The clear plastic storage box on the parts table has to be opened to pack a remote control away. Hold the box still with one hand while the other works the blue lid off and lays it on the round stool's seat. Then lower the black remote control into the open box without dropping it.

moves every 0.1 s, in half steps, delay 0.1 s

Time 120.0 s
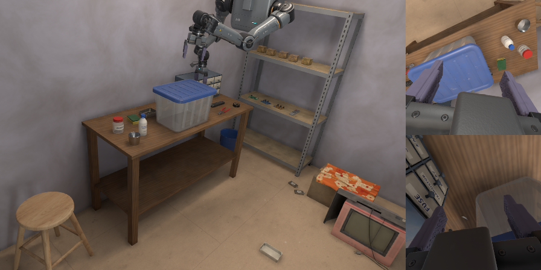C527 R513672796499600491563494423094e535591878 L498594661491599505404492472094e572569707

hold
B500502498
B499506493
B499511487
B499517480
B498523473
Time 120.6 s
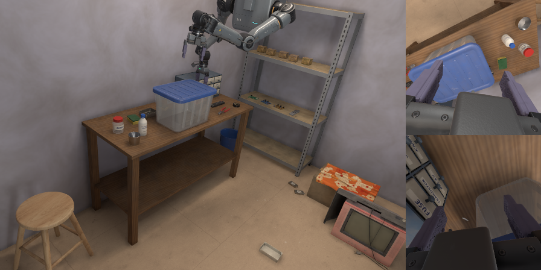C527 R516672796499600491561494421094e539591878 L497594662491599506403492475094e573569706

B498528466
B498533460
B498538455
B497543449
B497547443
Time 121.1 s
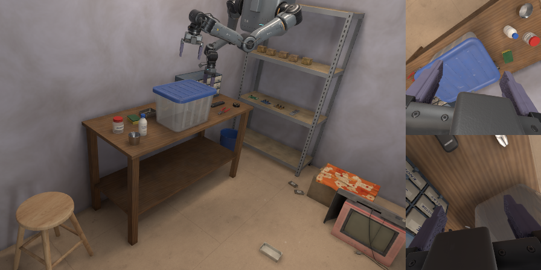C527 R532672797497600491549494413094e564591874 L492594666492599507401493490094e574569699

B498551439
B498555435
B498558431
B498561427
B498564424
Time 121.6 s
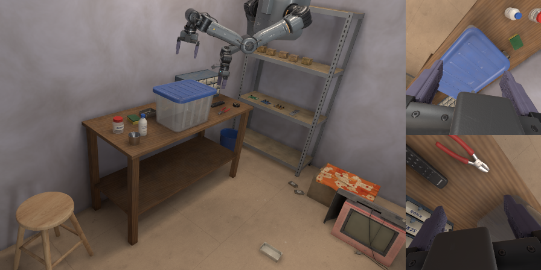C527 R558672792495600492525494403094e607591859 L487594675494599509401493515094e574569688

B498566422
B498568419
B498568418
B499569418
B499570417
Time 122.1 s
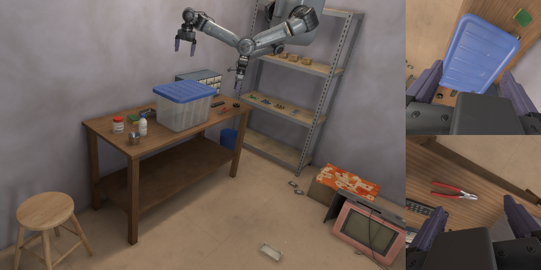C527 R586672777493600494495494400094e653591827 L483594688497599510411493544094e570569673

B498569417
B498568418
B498567420
B498566422
B498564424
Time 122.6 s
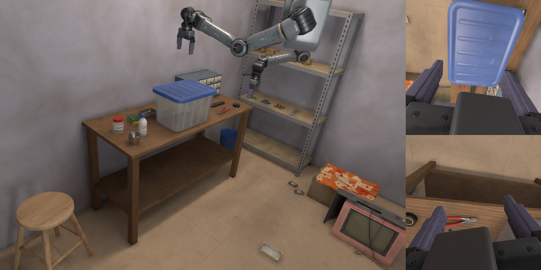C527 R609672754492600496464493407094e689590781 L484594701500599511429493570094e562569660

B498561427
B498558430
B498555434
B498552439
B498547444
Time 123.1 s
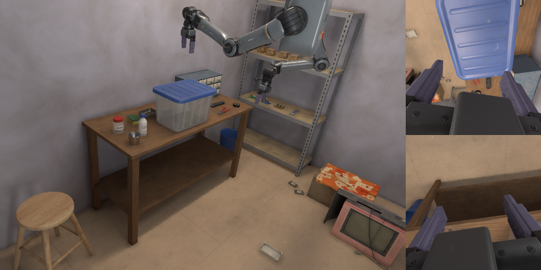C527 R623672729491600499440494420094e706590732 L487594712503599510450493586094e551569652

B498543449
B498538454
B498533460
B498528466
B498522473
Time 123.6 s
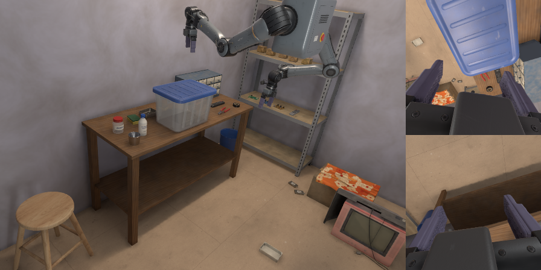C527 R627672711491600500427494432094e710590697 L491594719505599510466493594094e543569647

B498517480
B499512486
B499506492
hold
hold
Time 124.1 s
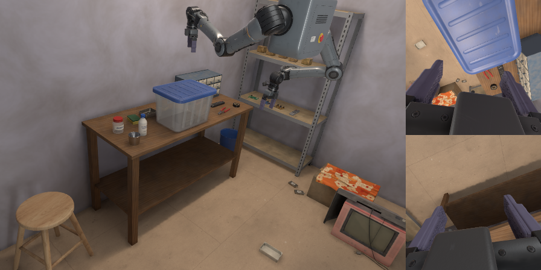C527 R628672705491600501423494437094e710590684 L493594721505599509472492596094e539569646

hold
hold
hold
R493492502500506500476 L494504500501500504462
R483482500500514503500 L489506500504498507500
R466472501501526504500 L479512499507496513500
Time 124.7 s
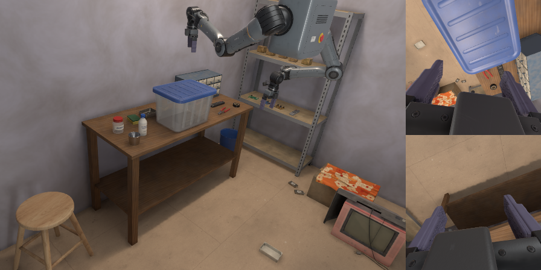C527 R628672706491600501422494438094e710591683 L493594721504599510472492596094e540570646

R453464502503538506500 L472518498512496520500
R438464504502550510500 L463520498516496527500
R432470504500556511500 L463522498516496529500
R429476504500558514500 L470520499517498531500
R427480504500558517500 L477514500519500529500
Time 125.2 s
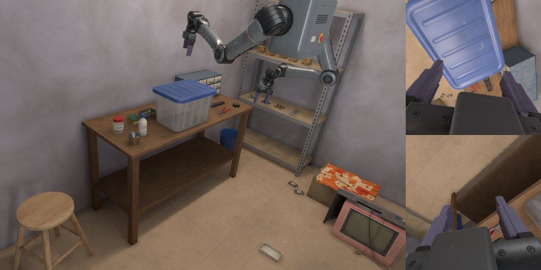C527 R614663706485599507405487472070e700598672 L485599720484596521472475593094e540578639

R429484504499556518500 L486512500519502529500
R429486501498556523500 L492508500519504529500
R432488501498556525500 L503506503520504528500
R434488502496554527500 L514502505522506527500
R434486500496552530500 L526500505522508527500
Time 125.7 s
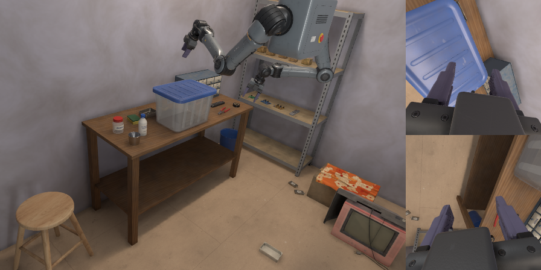C527 R594659706473595517408469526070e698598692 L481601721459583538484452586056e541590625

R433484497495550531500e457500573 L535498504523508525500
R438482501495550534500e451506545 L547494504526508522500
R436482497492548537500e447514523 L555492501526510519500
R438480498493546538500e449520501 L561492501527508515500
R439476499494544541500e452528475 L565490499527506512500
